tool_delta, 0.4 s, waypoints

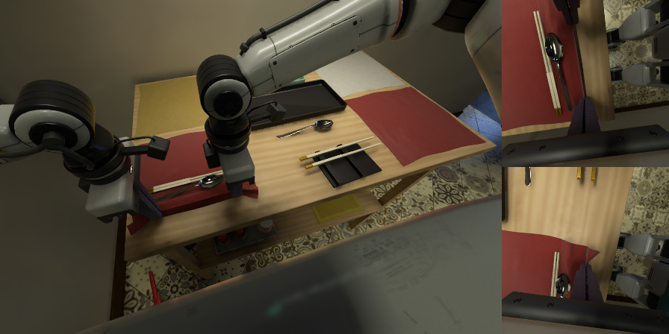R -35 398 219, 0 100 -1, 30 -1 -95, 2. L -210 398 164, 0 100 -1, 30 -1 -96, 2. Base. Head -17 54. Camera 424, 0 81 58, 100 0 0

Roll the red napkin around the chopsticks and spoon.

R500485485491500500503 L500485486491500500498 B500500500
